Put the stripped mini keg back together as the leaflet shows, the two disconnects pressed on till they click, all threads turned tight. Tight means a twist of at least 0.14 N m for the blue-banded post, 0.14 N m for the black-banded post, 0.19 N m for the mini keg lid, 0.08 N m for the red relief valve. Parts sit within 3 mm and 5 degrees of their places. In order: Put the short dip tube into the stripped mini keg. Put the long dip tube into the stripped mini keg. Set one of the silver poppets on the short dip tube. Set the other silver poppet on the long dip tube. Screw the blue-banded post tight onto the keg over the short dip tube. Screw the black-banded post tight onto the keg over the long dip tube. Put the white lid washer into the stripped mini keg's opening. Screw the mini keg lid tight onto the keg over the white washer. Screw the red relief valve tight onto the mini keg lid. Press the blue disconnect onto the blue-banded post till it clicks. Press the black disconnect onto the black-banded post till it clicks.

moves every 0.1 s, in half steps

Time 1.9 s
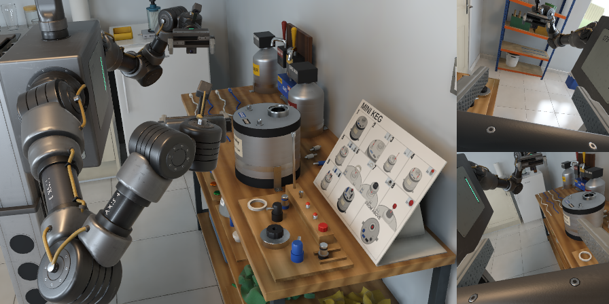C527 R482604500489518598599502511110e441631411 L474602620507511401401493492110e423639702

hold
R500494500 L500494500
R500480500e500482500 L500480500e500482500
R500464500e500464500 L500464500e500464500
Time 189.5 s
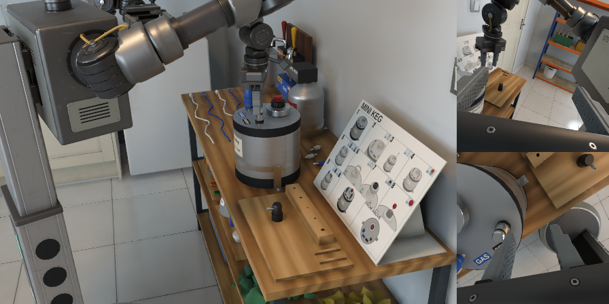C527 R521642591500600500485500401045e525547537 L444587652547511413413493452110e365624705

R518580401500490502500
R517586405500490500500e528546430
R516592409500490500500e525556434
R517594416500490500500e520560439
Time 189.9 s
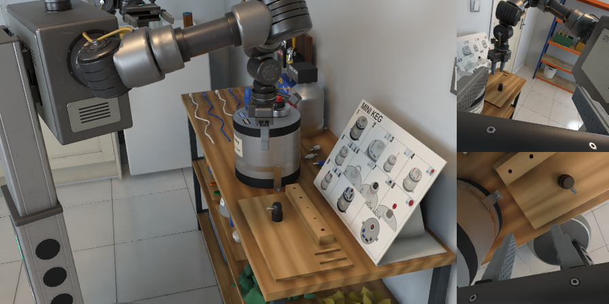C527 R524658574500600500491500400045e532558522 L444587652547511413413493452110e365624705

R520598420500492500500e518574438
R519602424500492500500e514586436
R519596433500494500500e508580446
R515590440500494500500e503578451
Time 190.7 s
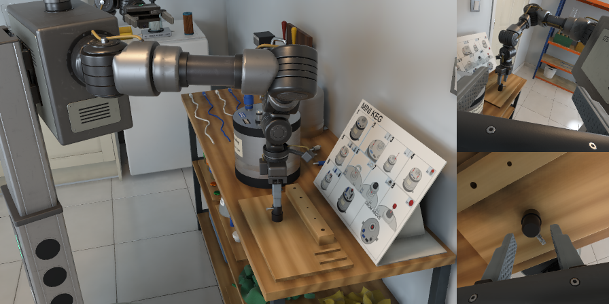C527 R529690551500600500499500400045e534584503 L444587652547511413413493452110e365624705

R500498500500500500500
hold
R500500500
hold
R500510502
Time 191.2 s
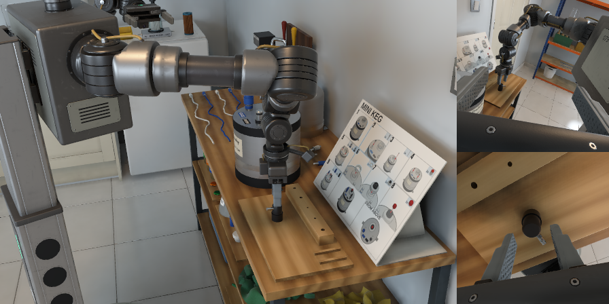C527 R529690551500600500499500400045e534584502 L444587652547511413413493452110e365624705

R502528502
R502542502
R502546500
R500536500
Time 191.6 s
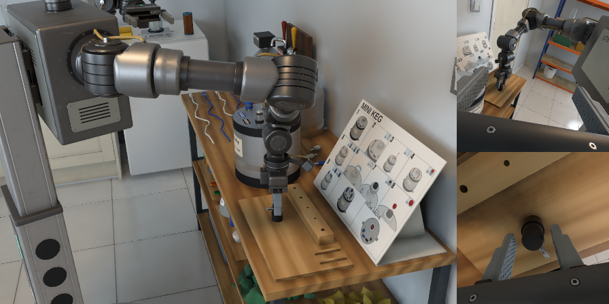C527 R530698552500600500499500400045e534590504 L444587652547511413413493452110e365624705

hold
hold
R500498500
R500500500500500500460
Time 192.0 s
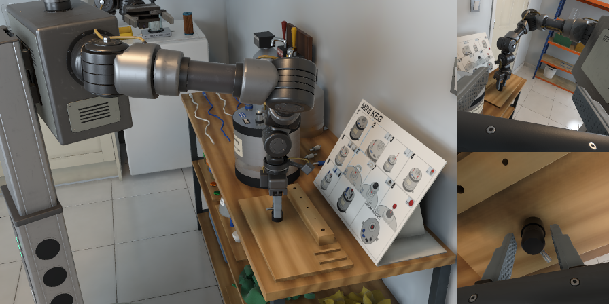C527 R530699552500600500499500400045e534591505 L444587652547511413413493452110e365624705

R500500500500500500460
R500500500500500500460
hold
hold
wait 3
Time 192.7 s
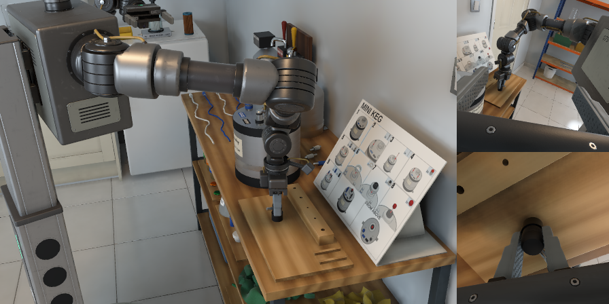C527 R530699552500600500499500400025e534591505 L444587652547511413413493452110e365624705

R500482500500498500500
R500460502500492500500
R501428513500468500500e505440503
R501406525500440500500
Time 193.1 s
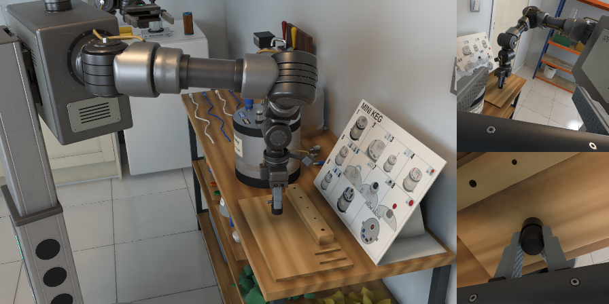C527 R530691553500600500509500400025e534585504 L444587652547511413413493452110e365624705

R500390537500412500500
R496390544500394502500
R495394550500382502500
R493404550500380500500e488418544
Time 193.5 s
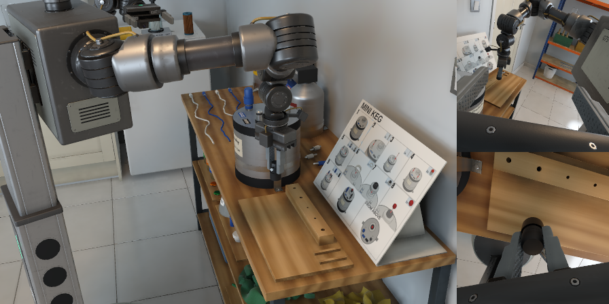C527 R530671560500600500565500424025e534567510 L444587652547511413413493452110e365624705

R491414551500380500500e486422546
R489418557500378500500e481426549
R489422561500380500500
R489424567500378500500
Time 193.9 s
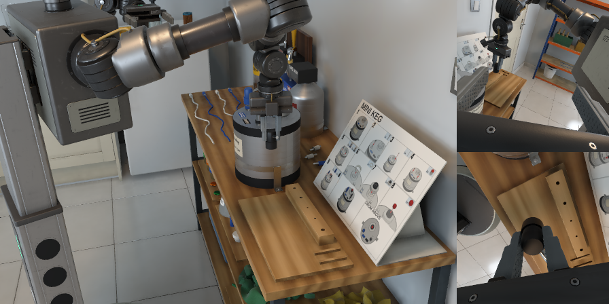C527 R527651573500600500599500513025e530552520 L444587652547511413413493452110e365624705

R488430575500380500500
R487434585500380500500e463444574
R488446594500388500500e459452583
R488462594500404500500e459466585
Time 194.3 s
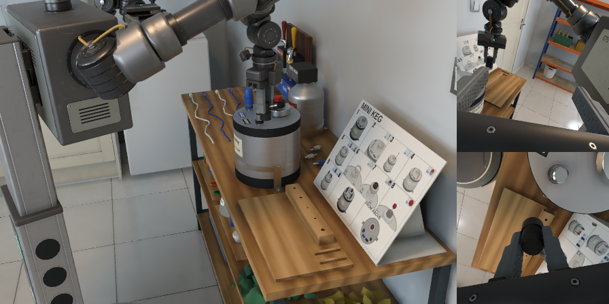C527 R525637591500600499556500583025e523540535 L444587652547511413413493452110e365624705

R491478580502430502500
R496490556502456500500
R498498526502480500500
hold
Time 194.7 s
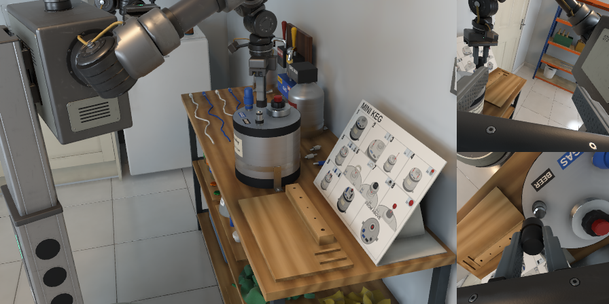C527 R523634603500600500523500597025e518538546 L444587652547511413413493452110e365624705

hold
R500500498
R500502502
R495510513
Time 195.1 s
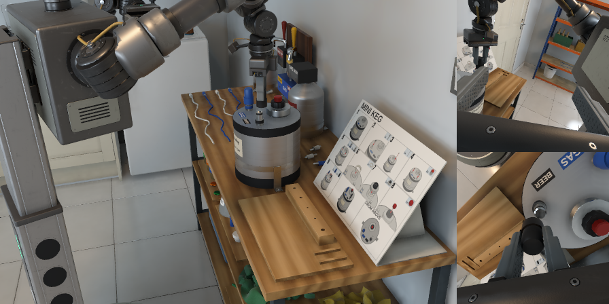C527 R523635603500600500523500597025e518538546 L444587652547511413413493452110e365624705

R491518523
R491522521
R495522513
R497524505
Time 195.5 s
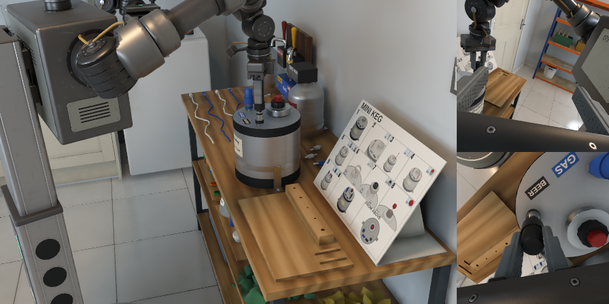C527 R522639607500600500523500597025e517542551 L444587652547511413413493452110e365624705

R498526500
R500526498
R500524500
R500516500
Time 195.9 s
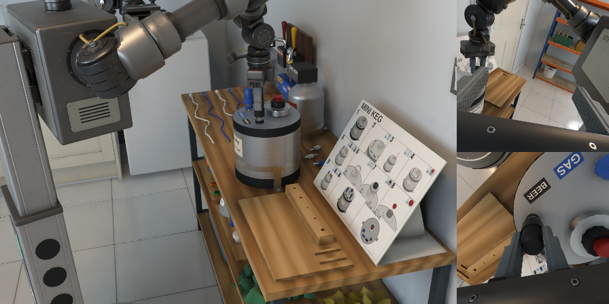C527 R522644607500600500523500597025e518545552 L444587652547511413413493452110e365624705

hold
hold
R500510498
R500520498
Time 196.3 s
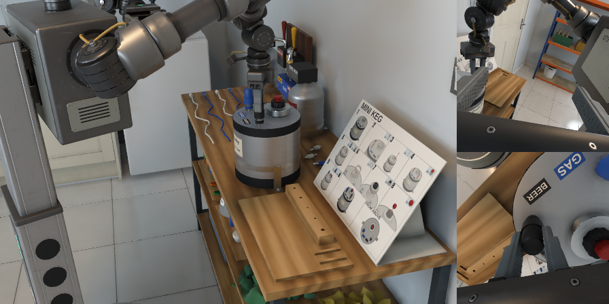C527 R522645607500600500523500597025e518546552 L444587652547511413413493452110e365624705

R500528500
R500536500
R500538500
R500536498
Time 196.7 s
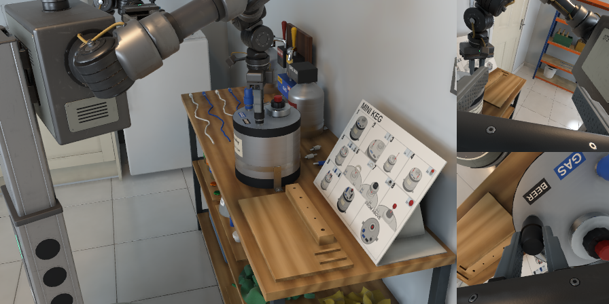C527 R522645607501600500523499597025e518547553 L443587651547511413413494452110e365624705

R500526498
R500516498
R500506498
R500496498
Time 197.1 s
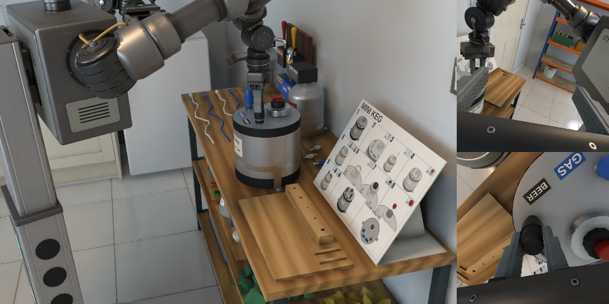C527 R522645607500600500523500597025e519546552 L444587652547511413413493452110e365624705

R500494500
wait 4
R500496500
R500498500
hold
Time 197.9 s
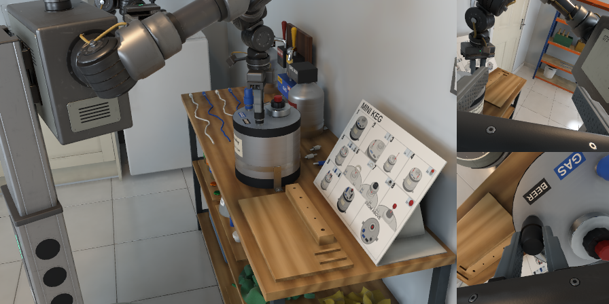C527 R522645607500600500523500597025e519546552 L444587652547511413413493452110e365624705

R500500500500500500520
hold
hold
R500500498
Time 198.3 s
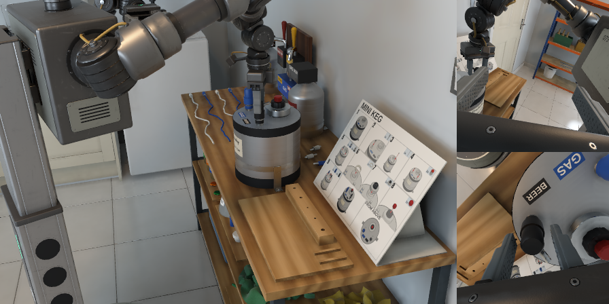C527 R522645607500600500523500597045e518546552 L444587652547511413413493452110e365624705

hold
hold
R500498500
R500484500
R500466500500502500500
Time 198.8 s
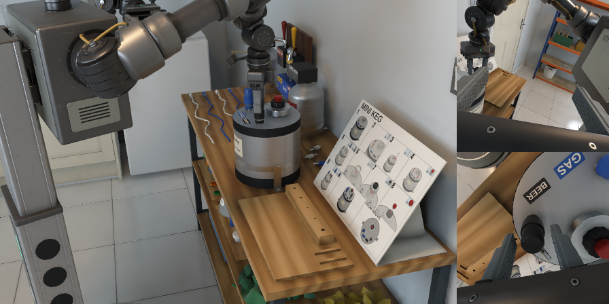C527 R522644607500600500523500597045e518545552 L444587652547511413413493452110e365624705

R500448500502512498500
R500438500507528495540
R502438500516556493540
R506444501523582491540
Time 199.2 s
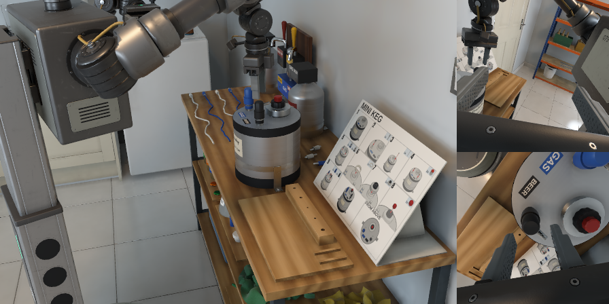C527 R522632608504600506544493590051e518539546 L444587652547511413413493452110e365624705

R506450501530596492540e511482449
R505452505536600496540e509484451
R504452509539600500530
R504456511541598507500
